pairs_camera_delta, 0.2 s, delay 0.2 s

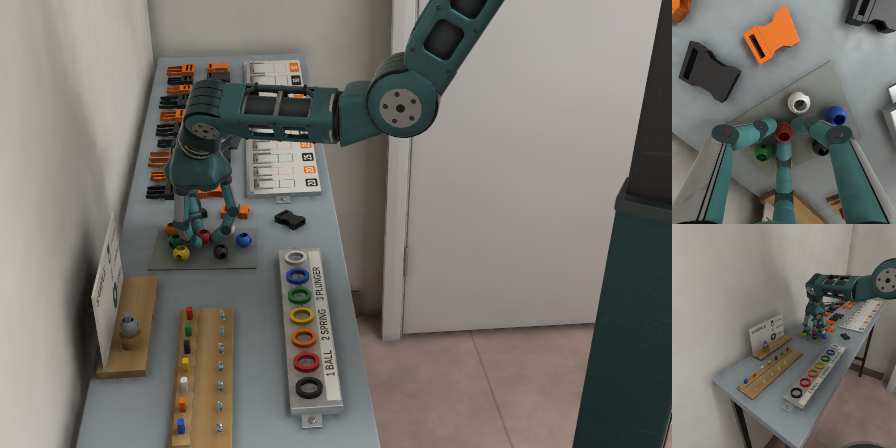R -203 13 1380, 0 86 51, 50 44 -74, 21, tips 0 -19 153, 16 9 153, -16 9 153. Base. Camera 738, 0 -86 -51

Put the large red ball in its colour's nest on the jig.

position x=+3 y=-13 z=-15 rotation rx=+0.0 ry=-0.4 rz=-0.3 grip=-16 thumb thumb_x=+0 thumb_y=+7 thumb_z=-4 index index_x=-9 index_y=-5 index_z=-6 middle middle_x=+9 middle_y=-5 middle_z=-6 | base forward=+0 left=+0 turn_left=+0.0
